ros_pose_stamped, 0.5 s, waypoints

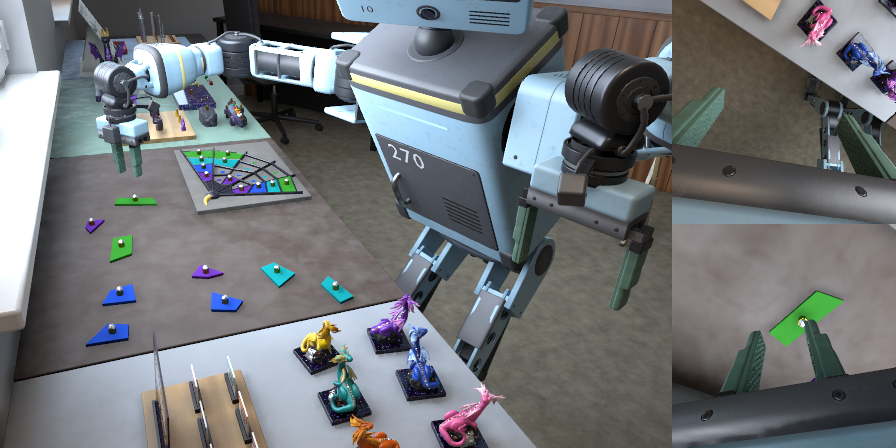R 485 -575 876, 0 0 -100, -40 92 0, 40. L 369 429 1050, 0 0 -100, 0 -100 0, 110. Base. Camera 929 664 1388, -59 -66 -46, -76 65 3
right_pose: {position: {x: 0.4847, y: -0.5746, z: 0.8759}, orientation: {x: 0.203, y: -0.979, z: -0.001, w: 0.001}}
right_gripper: {position: 0.0396}
left_pose: {position: {x: 0.3686, y: 0.4287, z: 1.0497}, orientation: {x: -1.000, y: 0.000, z: 0.000, w: 0.000}}
left_gripper: {position: 0.1100}
base: {forward: 0.0000, left: 0.0000, turn_left: 0.000}

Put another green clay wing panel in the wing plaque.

right_pose: {position: {x: 0.4837, y: -0.5747, z: 0.8759}, orientation: {x: 0.203, y: -0.979, z: -0.001, w: 0.001}}
left_pose: {position: {x: 0.3682, y: 0.4286, z: 1.0499}, orientation: {x: -1.000, y: 0.000, z: 0.000, w: 0.000}}
base: {forward: 0.0452, left: 0.0487, turn_left: -0.048}
